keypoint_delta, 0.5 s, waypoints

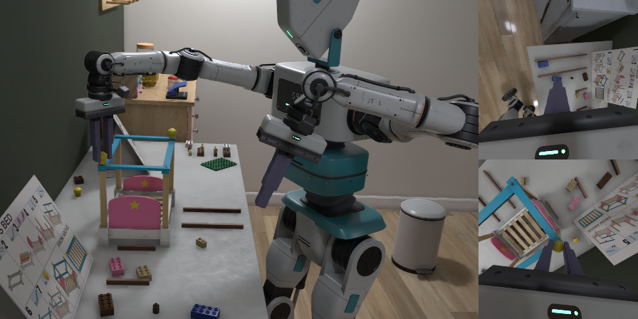R -355 492 1378, 0 100 0, -65 0 -76, 26. L 72 427 979, -35 94 -4, -93 -35 -9, 0. Base. Camera 772, 2 33 94, 100 -6 0

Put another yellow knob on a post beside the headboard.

R500506499483501481516501520 B500500500
